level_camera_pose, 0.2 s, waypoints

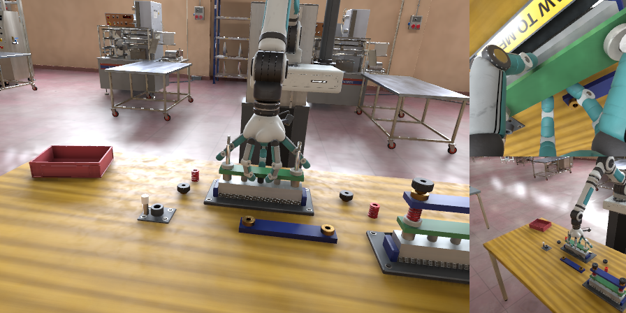R 81 327 736, 0 100 0, -14 0 -99, 51, tips 0 -33 146, 112 -37 129, 20 27 147, -20 27 147, -113 -37 129. Camera 411, 2 37 93, 100 -4 0
R520582434500600500486500401051t500500500i500500500m500500500r500500500l500500500

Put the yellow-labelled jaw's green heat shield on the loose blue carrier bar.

R520582434500600500487500401040t500506500m497495500r503495500
